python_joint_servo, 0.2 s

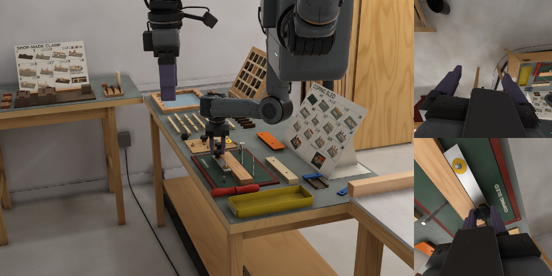R joints -3 -9 37 97 75 -85 158, 240 -454 63, 0 0 -100, 100 -1 0, 34. L joints 0 135 4 111 -74 43 119, 371 466 594, 0 0 -100, 0 -100 0, 94. Torso joints 742. Base. Camera 314 1497 883, -2 -93 -36, -100 3 -2
right.servo_j([-0.061, -0.157, 0.646, 1.691, 1.309, -1.477, 2.753])
right.gripper.move(0.034)
left.servo_j([0.004, 2.356, 0.071, 1.936, -1.291, 0.747, 2.075])
left.gripper.move(0.094)
torso.move(0.742)
base.move(0.000, 0.000, 0.000)

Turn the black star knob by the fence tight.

right.servo_j([-0.042, -0.159, 0.656, 1.682, 1.375, -1.466, 2.845])
right.gripper.move(0.047)
left.servo_j([0.004, 2.355, 0.070, 1.938, -1.291, 0.745, 2.076])
